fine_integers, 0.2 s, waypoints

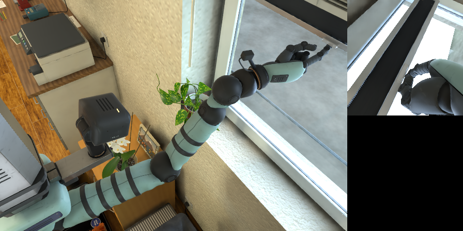R 763 -136 984, 88 41 25, 42 -91 0, 0, tips 33 78 94, 27 111 121, 5 41 64, -11 37 58, -27 37 54. Base. Camera 156 -451 1405, 35 54 -77, 83 -56 -1
76337,-13589,98431,-17022,-3771,-21865,0,3288,7814,9433,2651,11068,12105,500,4051,6421,-1120,3710,5845,-2691,3652,5448,0,0,0

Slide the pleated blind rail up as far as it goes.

76336,-13588,98732,-17024,-3830,-21910,0,3250,7814,9473,2645,11128,12080,500,4053,6412,-1099,3721,5890,-2656,3617,5505,-5,5,0
